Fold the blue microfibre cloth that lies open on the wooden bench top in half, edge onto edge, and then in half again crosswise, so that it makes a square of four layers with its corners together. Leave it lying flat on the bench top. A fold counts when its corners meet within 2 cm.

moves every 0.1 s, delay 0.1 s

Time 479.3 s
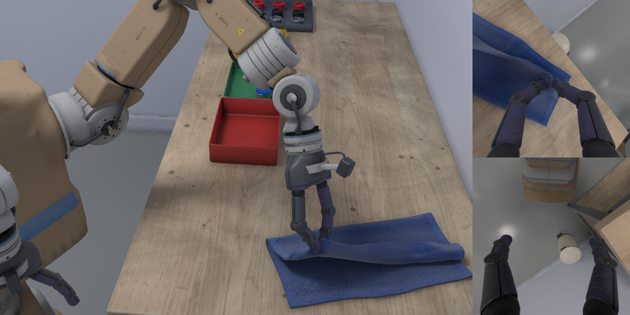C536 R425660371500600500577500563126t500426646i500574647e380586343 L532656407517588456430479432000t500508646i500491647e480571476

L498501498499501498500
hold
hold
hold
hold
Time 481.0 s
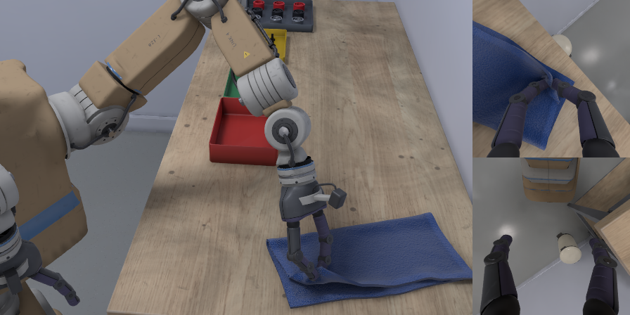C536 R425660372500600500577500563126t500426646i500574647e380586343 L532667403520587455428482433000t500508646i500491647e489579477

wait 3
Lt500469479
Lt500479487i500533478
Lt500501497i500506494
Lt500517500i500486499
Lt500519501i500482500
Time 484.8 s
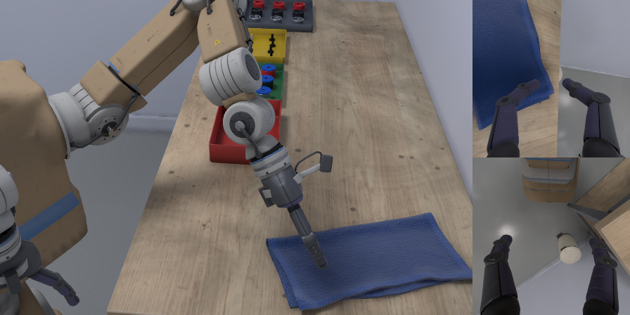C536 R425660371500600500577500563126t500426646i500574647e380586343 L532655401545578456502450413036t500527646i500474646e488581482

L507498506494486510500
L507498506495486510500
L507499506495485510500
L506499505494486509500
L507498506494486509500
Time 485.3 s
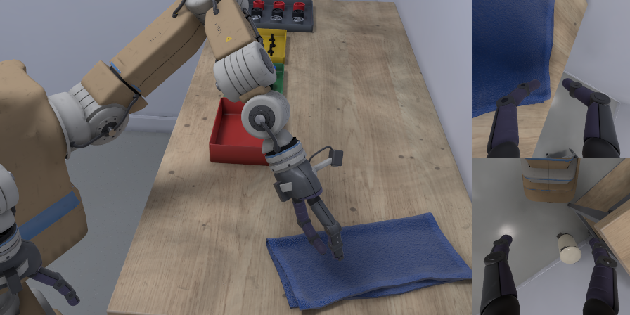C536 R425660372500600500577500563126t500426646i500574647e380586343 L537655405542581460534445424036t500527646i500474646e489582483

L507498507494485510500
L507499506494485510500
L507499505495486509500
L507499506495486509500
L506499506494486509500
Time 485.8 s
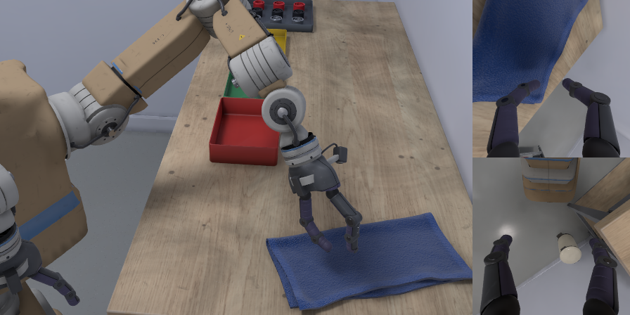C536 R425660372500600500577500563126t500426646i500574647e380586342 L541656408538584461562446443036t500527646i500474646e491584483

L507499506494486510500
L507499506494486510500
L507499506494485509500
L508500507495485509500
L508500508495486510500
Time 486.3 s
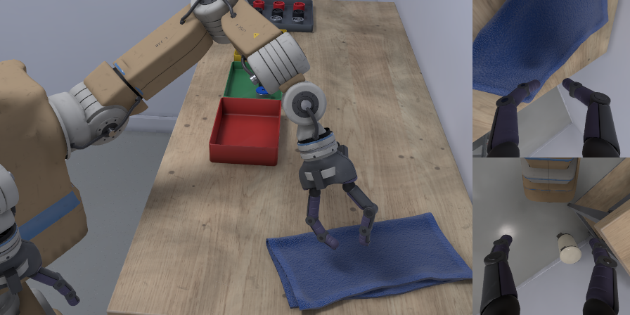C536 R425660371500600500577500563126t500426646i500574647e380586342 L545656411533586461583454469036t500527646i500474646e492587484

L508500507494486510500
L509500507494486510500
L510500508494487511500
L510501508494489512500
L509503508494490512500
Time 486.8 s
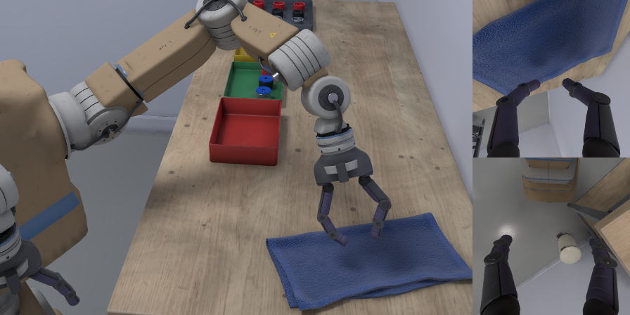C536 R425660372500600500577500563126t500426646i500574647e380586342 L551657415526588459595470497036t500527646i500474646e495590484

L505502505496494507500
hold
L498498500500500500500
hold
hold
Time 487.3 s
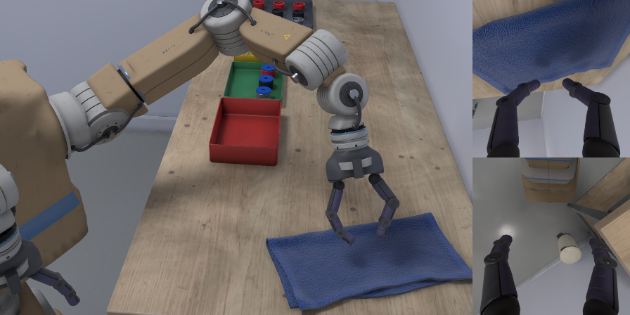C536 R425660372500600500577500563126t500426646i500574647e380586342 L554659417519588456598482507036t500527646i500474646e496593484

L505502505497496506500
L510506509495492512500
L510507509495491512500
L507505507496493509500
hold
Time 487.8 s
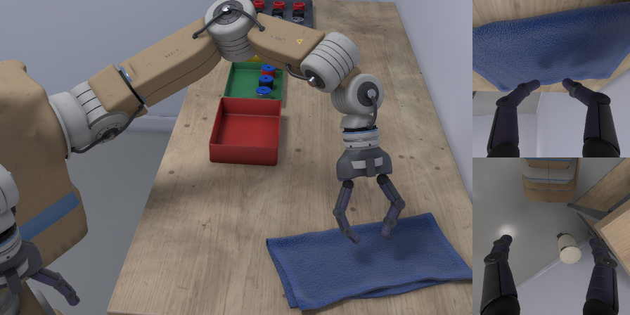C536 R425660372500600500577500563126t500426646i500574647e380586342 L557661419512587453599495517036t500527646i500474646e498595481

L499499501499499501500
hold
hold
hold
L498500500
L497503500500499500500
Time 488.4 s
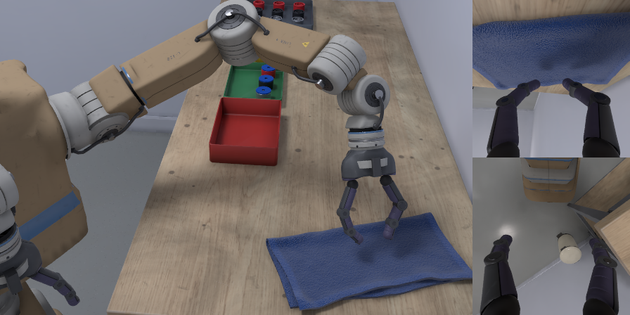C536 R425660371500600500577500563126t500426646i500574647e380586342 L558662420510587451598500520036t500527646i500474646e499596481

L497504500
L497504499
L497504499
L497504499500499500500
L497503499
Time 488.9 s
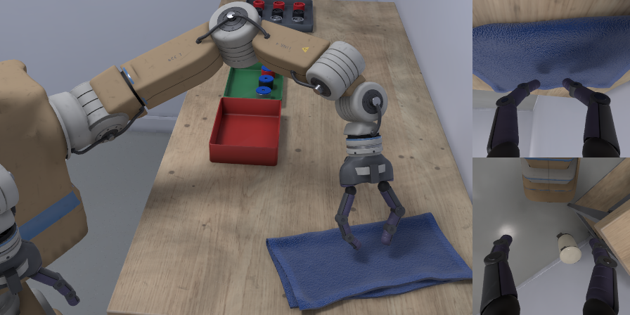C536 R425660371500600500577500563126t500426646i500574647e380586342 L558665420510587451598500521036t500527646i500474646e499598482

L497503499
L497503500
L497504500500499500500
L498504499
L497504499
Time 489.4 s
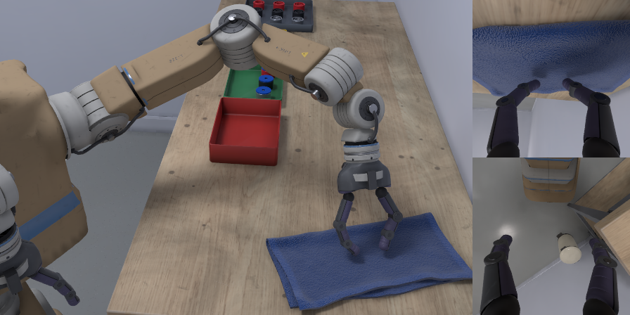C536 R425660372500600500577500563126t500426646i500574647e380586342 L557668419511587451598500522036t500527646i500474646e500599482

L497504500
L498504500
L498504500
L498503500
L498503501
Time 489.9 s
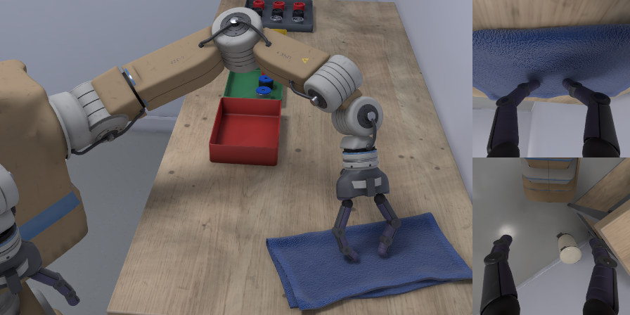C536 R425660371500600500577500563126t500426646i500574647e380586342 L557671419511587451598500522036t500527646i500474646e500601483

L498504501
L498505501500499500500
L498497501500500500500
Li500500501
hold
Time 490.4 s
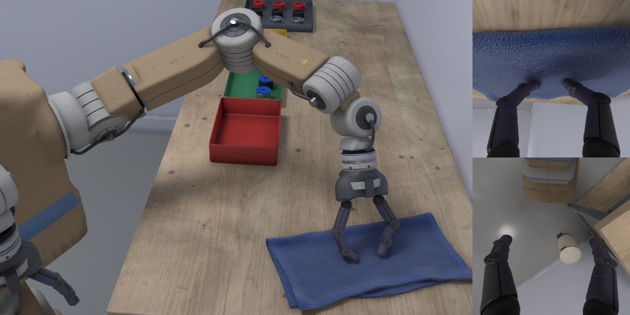C536 R425660371500600500577500563126t500426646i500574647e380586342 L557672419511586451598500522036t500527646i500474646e500601483

Li500500501
hold
Lt500500501
L498499500500499500500t500496500i500506500
Lt500495500
L499500500t500494500i500506500
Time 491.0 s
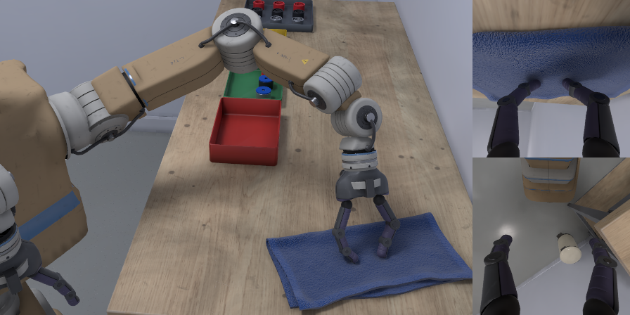C536 R425660371500600500577500563126t500426646i500574647e380586342 L557672419511587451597500522034t500526646i500475647e500601483

L499500500t500495500i500506500
Lt500494500i500506500
Lt500494500i500506500
L498500500t500494500i500507500
Lt500494499i500507499
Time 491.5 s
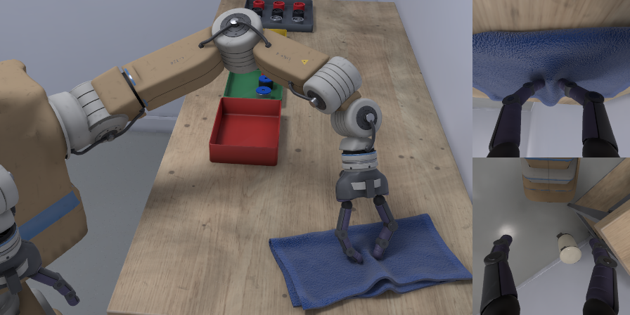C536 R425660371500600500577500563126t500426646i500574647e380586342 L557672418511586451597500523019t500518646i500482647e500601483

L499501500t500494499i500507499
Lt500494499i500507499
Lt500495500
L498500501t500497500i500501500
Lt500488495i500518492
L498501500t500476487i500534480
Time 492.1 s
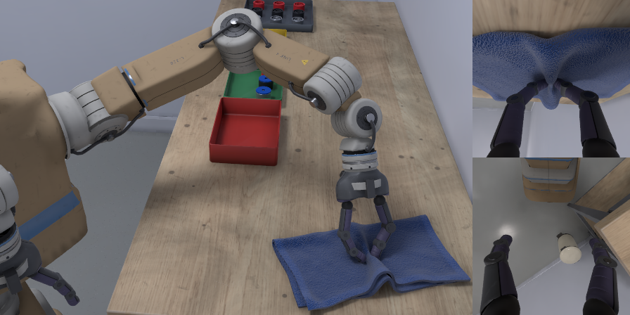C536 R425660371500600500577500563126t500426646i500574647e380586342 L557672418511586451597500523007t500511647i500488647e500601483

Lt500468479i500545466
Li500544468
Li500543468
Lt500470481
L498501500
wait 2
L499491501
L500482502
L501470502
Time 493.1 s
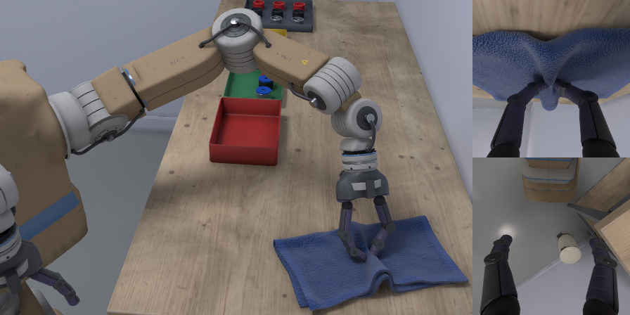C536 R425660372500600500577500563126t500426646i500574647e380586342 L557671418511587451597500523003t500510645i500490646e500601483

L503461503
L508459503501500499500
L512460504
L514461503
L515461503
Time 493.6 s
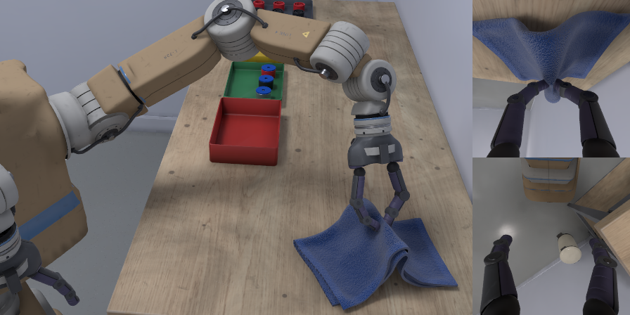C536 R425660371500600500577500563126t500426646i500574647e380586342 L561653420512587452597500523003t500510645i500490646e498592476

L516462503500500500500
L516462503
L512469503
L507477502
L502488502
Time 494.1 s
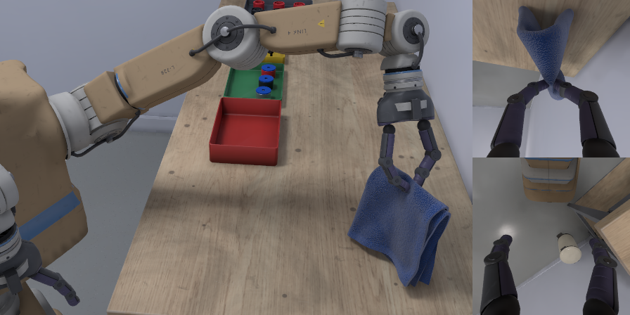C536 R425660371500600500577500563126t500426646i500574647e380586342 L570634422511587452597500523003t500510645i500490646e499590458

L499495502
hold
hold
L497499500
hold
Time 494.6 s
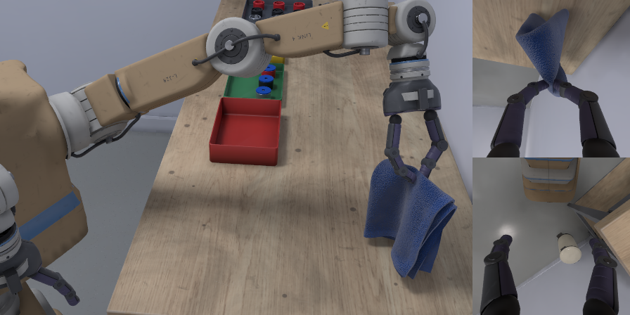C536 R425660372500600500577500563126t500426646i500574647e380586342 L572631422511587452597500523003t500510645i500490646e500592455

L496499500
L495500500
L495499500
hold
hold
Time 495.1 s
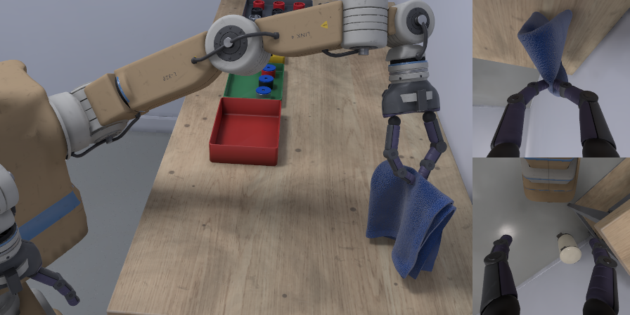C536 R425660371500600500577500563126t500426646i500574647e380586342 L571632422511587452597500523003t500510645i500490646e499591456

hold
hold
hold
hold
hold
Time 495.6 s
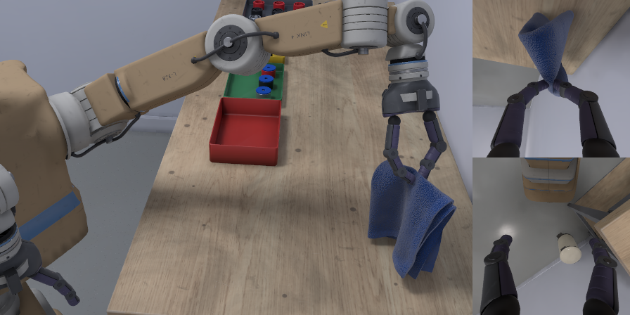C536 R425660371500600500577500563126t500426646i500574647e380586342 L571632422511587452597500523003t500510645i500490646e499591456

hold
hold
hold
hold
hold
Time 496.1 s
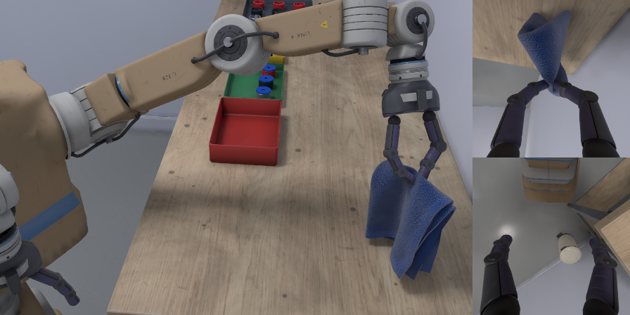C536 R425660372500600500577500563126t500426646i500574647e380586342 L571632422511587452597500523003t500510645i500490646e499591456

L489500499
L479503497499500499500
L469505495
L464506495501501498500
L462508494501501498500
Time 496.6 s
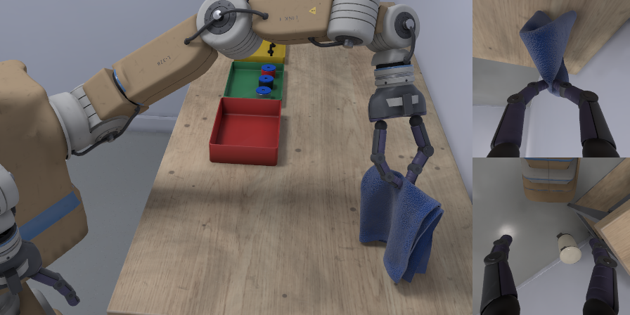C536 R425660371500600500577500563126t500426646i500574647e380586342 L564633420512586451597499523003t500510645i500490646e495585465

L462509493501501497500e497508539
L463510492502500497500
L465510493502500496500
L464512493501501496500
L466514493501501496500
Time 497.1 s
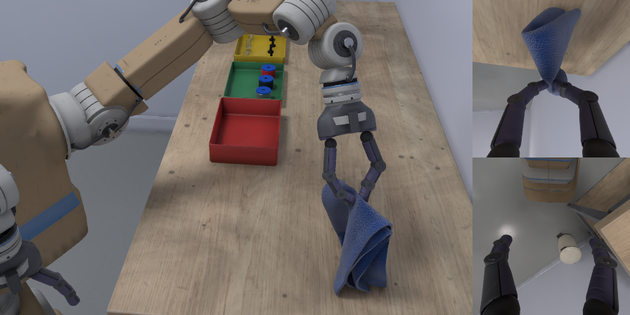C536 R425660371500600500577500563126t500426646i500574647e380586342 L546639416518586453597492523003t500510645i500490646e492588486

L467517493501500496500
L468519493501500496500
L469520494501501496500
L470521494501501496500
L470523494501501496500
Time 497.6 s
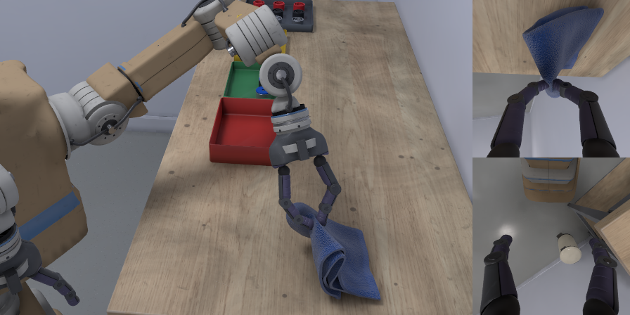C536 R425660371500600500577500563126t500426646i500574647e380586342 L530649413525585454596483522003t500510645i500490646e492595494

L472524495501500496500
L473525496501500496500
L475523495501501497500
L479519496501501498500
L485513497
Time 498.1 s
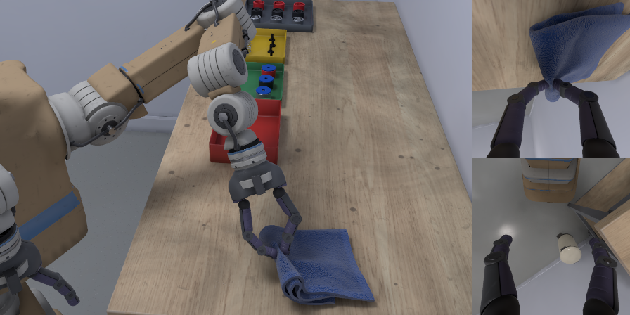C536 R425660372500600500577500563126t500426646i500574647e380586343 L516662410532584456595476522003t500510645i500490646e494597493

L491507499500500499500
L496501500
hold
hold
hold
hold
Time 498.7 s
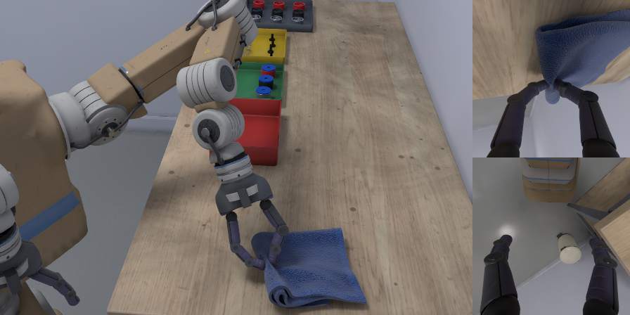C536 R425660372500600500577500563126t500426646i500574647e380586343 L512666409533584456594474522003t500510645i500490646e494596491

L500497500
hold
hold
hold
L498488500500500501500
L498477500499500503500
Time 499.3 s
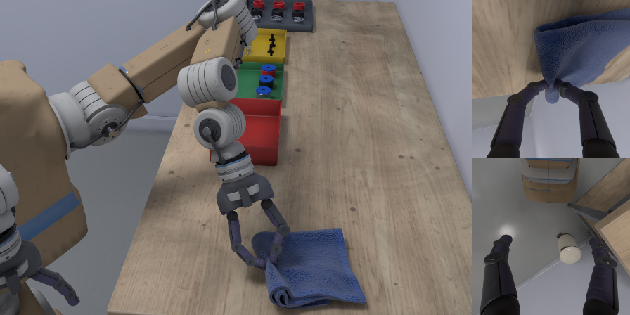C536 R425660371500600500577500563126t500426646i500574647e380586343 L512666409533584456594474522003t500510645i500490646e494596491

L497467500499501505500
L496462500499501507500
L495458499499500507500e493489502
L494459498498500507500
L494458498498500508500
